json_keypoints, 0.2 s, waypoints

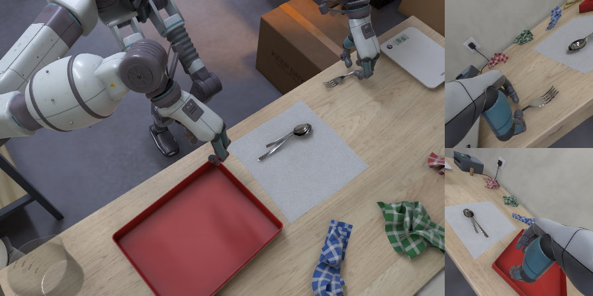R 669 -234 1006, 0 0 -100, 94 34 0, 44, tips 22 26 153, 30 90 155, 6 90 154. L 644 330 875, 0 0 -100, -100 9 0, 8, tips 24 -38 134, 26 -78 136, 8 -54 92. Base. Camera 1069 -467 1790, -41 29 -87, 58 82 0
{"right": {"points": [668.3, -234.5, 1125.8, 638.5, -245.2, 1005.7, 698.6, -223.2, 1005.9], "thumb": [21.6, 25.7, 153.4], "index": [29.7, 90.4, 154.7], "middle": [6.0, 89.9, 154.4]}, "left": {"points": [644.2, 329.5, 995.1, 630.6, 331.0, 875.0, 658.3, 328.4, 875.1], "thumb": [24.4, -38.0, 133.7], "index": [26.4, -78.4, 135.8], "middle": [8.4, -54.0, 92.5]}, "base": [0.0, 0.0, 0.000]}

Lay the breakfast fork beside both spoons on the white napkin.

{"right": {"points": [669.2, -234.4, 1126.2, 639.3, -245.1, 1006.1, 699.6, -223.0, 1006.3], "thumb": [21.6, 25.1, 153.4], "index": [29.7, 89.7, 154.8], "middle": [6.0, 89.4, 153.5]}, "left": {"points": [644.2, 327.8, 980.6, 630.7, 329.3, 860.5, 658.6, 326.7, 860.6], "thumb": [24.5, -37.8, 133.7], "index": [26.4, -78.5, 135.8], "middle": [8.4, -54.0, 92.6]}, "base": [0.9, -0.1, -0.001]}
